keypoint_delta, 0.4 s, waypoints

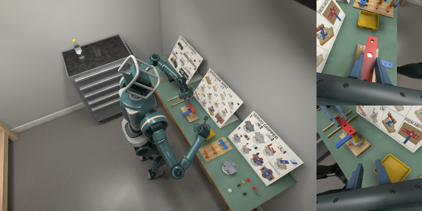R 238 1283 759, 6 71 70, 100 1 -9, 30. L 178 1301 966, 31 70 -64, -90 0 -43, 27. Base. Camera 1427, -5 80 60, 100 6 0

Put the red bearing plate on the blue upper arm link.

L500503500524500512476500488 B500500500
